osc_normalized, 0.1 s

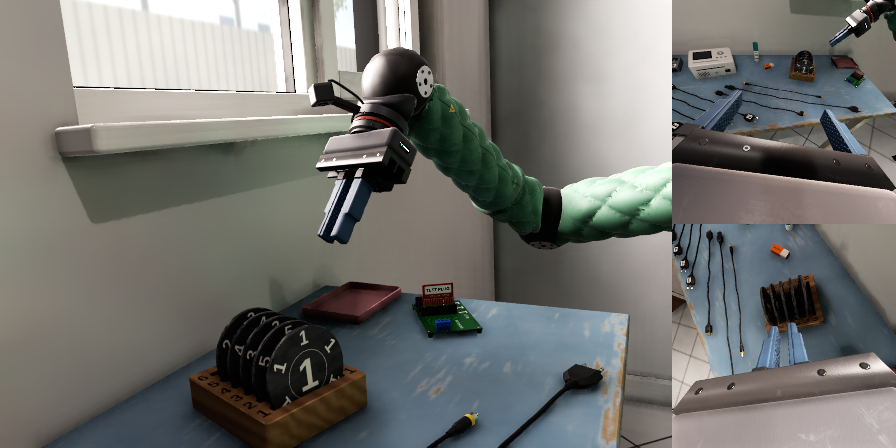R 712 -458 175, 54 34 -78, 46 -89 -7, 12. L 654 35 263, 47 -79 -40, -88 -47 -10, 110. Camera 863 119 292, -25 -95 -18, -96 27 -7

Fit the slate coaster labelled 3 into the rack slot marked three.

[-0.010, -0.006, 0.017, 0.000, 0.000, 0.000, 0.78, 0.000, -0.001, 0.000, 0.000, 0.000, 0.000, -1.00]
